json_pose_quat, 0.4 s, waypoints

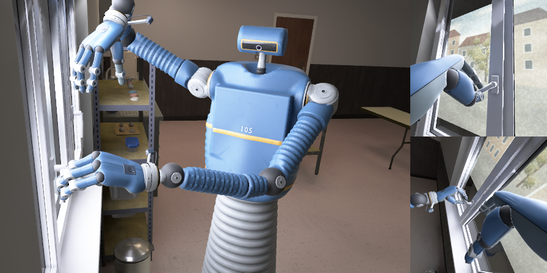R 590 -417 1633, 0 0 -100, 100 0 0, 154, tips 26 -17 196, 37 167 199, 7 168 200, -22 168 194. L 900 -301 1393, 45 -79 -42, -69 -1 -72, 10, tips 25 -55 198, 36 -91 199, 7 -92 199, -22 -90 194. Camera 1561 431 1881, -86 -39 -33, -43 90 7
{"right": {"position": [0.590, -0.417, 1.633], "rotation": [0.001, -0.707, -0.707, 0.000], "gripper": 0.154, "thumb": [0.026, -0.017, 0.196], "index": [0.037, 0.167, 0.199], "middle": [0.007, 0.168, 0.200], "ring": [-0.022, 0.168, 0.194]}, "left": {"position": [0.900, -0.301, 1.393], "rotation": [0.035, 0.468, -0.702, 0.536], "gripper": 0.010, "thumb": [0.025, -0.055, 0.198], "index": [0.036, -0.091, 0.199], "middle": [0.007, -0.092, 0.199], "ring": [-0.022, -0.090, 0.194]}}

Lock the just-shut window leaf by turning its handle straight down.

{"right": {"position": [0.591, -0.417, 1.633]}, "left": {"position": [0.889, -0.314, 1.372], "rotation": [0.191, 0.527, -0.624, 0.544], "gripper": 0.000, "thumb": [0.028, -0.079, 0.190], "index": [0.037, -0.082, 0.195], "middle": [0.007, -0.086, 0.198], "ring": [-0.022, -0.085, 0.193]}}
